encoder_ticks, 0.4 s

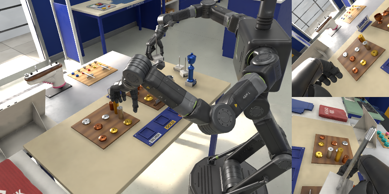R joints 98 58 -98 97 111 -50 5, 491 -189 282, -19 28 -94, 82 57 0, 50, tips 15 15 125, 23 79 125, 6 79 125, -10 43 56, -22 42 51. L joints 70 53 -27 73 84 -98 -32, 518 401 379, 1 0 -100, -71 71 -1, 69, tips 15 -5 124, 21 -89 126, 4 -89 125, -12 -89 122, -28 -91 108. Torso joints 384. Base. Camera 306 1117 926, 16 -80 -58, -99 -16 -6
3164,2705,931,3152,3315,1483,2099,50,15,15,125,23,79,125,6,79,125,-10,43,56,-22,42,51,2848,2653,1738,2882,3002,930,1678,69,15,-5,124,21,-89,126,4,-89,125,-12,-89,122,-28,-91,108,384,0,0,2048

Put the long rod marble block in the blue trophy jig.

3173,2668,838,3281,3002,1603,2535,35,19,56,111,22,57,121,5,58,119,-11,43,56,-22,42,51,2847,2653,1738,2882,3003,930,1678,69,15,-4,124,21,-89,126,4,-88,125,-12,-89,122,-28,-91,109,384,0,0,2048
